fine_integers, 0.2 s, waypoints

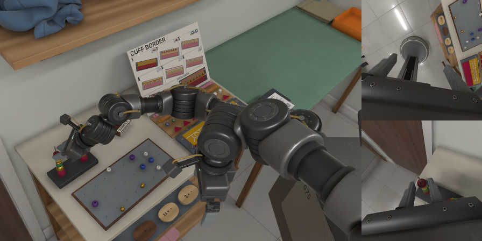R 776 -393 153, 69 -13 -71, -19 -98 0, 30. L 383 -56 446, 0 0 -100, 0 -100 0, 110. Base. Camera 536 291 1060, -15 -67 -73, -99 9 12
77594,-39323,15278,28287,-2658,11676,3016,38347,-5581,44574,-31410,-13,20,11000,0,0,0

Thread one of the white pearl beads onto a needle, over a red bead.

74191,-39118,16487,28411,-2294,11735,2516,38269,-5616,44600,-31409,-12,6,11000,21,-11,2
